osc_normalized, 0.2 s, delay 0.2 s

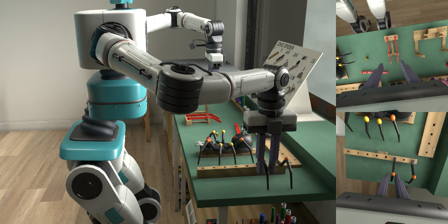R 464 -331 52, 0 1 -100, 100 2 0, 22. L 410 192 136, 0 0 -100, -2 100 0, 64. Base. Camera 161 -1146 497, 4 95 -31, 100 -5 -2

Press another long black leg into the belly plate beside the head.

[0.000, 0.000, 0.000, 0.000, 0.000, 0.000, 1.00, 0.000, 0.000, 0.000, 0.000, 0.000, 0.000, 0.00, 0.000, 0.000, 0.000]
